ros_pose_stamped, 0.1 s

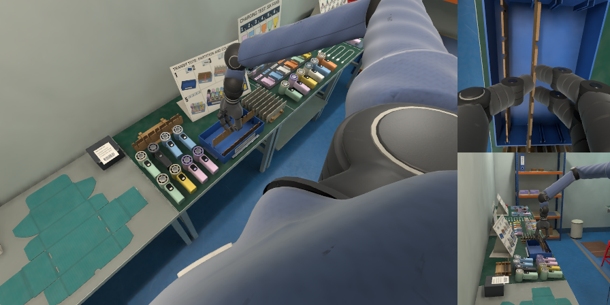R 622 -490 928, 7 1 -100, 99 9 7, 0, tips 0 -10 176, 15 9 177, -15 9 177. Base. Camera 110 -55 1720, 43 -35 -83, -64 -77 0
pose: {position: {x: 0.6223, y: -0.4899, z: 0.9280}, orientation: {x: 0.675, y: 0.737, z: 0.028, w: 0.020}}
gripper: {position: 0.0000}
thumb: {thumb_x: 0.0000, thumb_y: -0.0103, thumb_z: 0.1756}
index: {index_x: 0.0152, index_y: 0.0091, index_z: 0.1772}
middle: {middle_x: -0.0152, middle_y: 0.0091, middle_z: 0.1773}
base: {forward: 0.0000, left: 0.0000, turn_left: 0.000}

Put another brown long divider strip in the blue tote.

pose: {position: {x: 0.6232, y: -0.4910, z: 0.9254}, orientation: {x: 0.675, y: 0.737, z: 0.028, w: 0.020}}
thumb: {thumb_x: 0.0000, thumb_y: 0.0099, thumb_z: 0.1648}
index: {index_x: 0.0152, index_y: -0.0062, index_z: 0.1700}
middle: {middle_x: -0.0152, middle_y: -0.0078, middle_z: 0.1693}
base: {forward: 0.0001, left: 0.0000, turn_left: 0.000}
